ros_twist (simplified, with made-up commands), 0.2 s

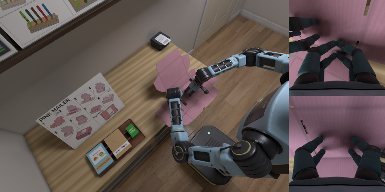R 437 -66 820, 15 -1 -99, 6 100 0, 66, tips 18 -41 132, 19 42 131, -19 40 131, -19 -40 131. L 486 38 828, 14 -42 -90, 10 91 -41, 0, tips 19 5 131, 19 -8 131, -19 -6 131, -19 6 131. Base. Camera 255 477 1774, 37 -27 -89, -71 -70 -8

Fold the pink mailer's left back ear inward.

right_twist: {linear: {x: 0.000, y: -0.002, z: 0.000}, angular: {x: 0.00, y: 0.00, z: 0.00}}
right_gripper: {position: 0.052}
right_thumb: {thumb_x: 0.000, thumb_y: 0.000, thumb_z: 0.000}
right_index: {index_x: 0.000, index_y: 0.000, index_z: 0.000}
right_middle: {middle_x: 0.000, middle_y: 0.000, middle_z: 0.000}
right_ring: {ring_x: 0.000, ring_y: 0.000, ring_z: 0.000}
left_twist: {linear: {x: -0.059, y: 0.088, z: 0.042}, angular: {x: -0.49, y: -0.04, z: -0.10}}
left_gripper: {position: 0.001}
left_thumb: {thumb_x: 0.000, thumb_y: 0.000, thumb_z: 0.000}
left_index: {index_x: 0.000, index_y: 0.000, index_z: 0.000}
left_middle: {middle_x: 0.000, middle_y: 0.000, middle_z: 0.000}
left_ring: {ring_x: 0.000, ring_y: 0.000, ring_z: 0.000}
cmd_vel: {linear: {x: 0.000, y: 0.000}, angular: {z: 0.00}}
